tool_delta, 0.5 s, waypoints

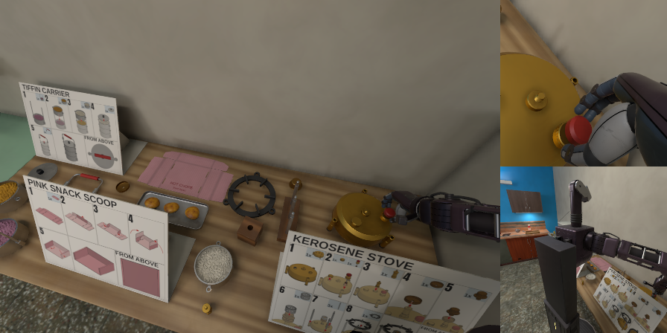R 415 632 326, 0 100 0, 3 0 100, 35, tips 12 15 104, 20 63 106, 5 63 105, -8 34 55, -18 33 49. Base. Camera 757, 0 78 62, 100 0 0

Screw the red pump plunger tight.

R498501498500500390491t500505500i500494500m500495500r500500499l501500501 B500500500
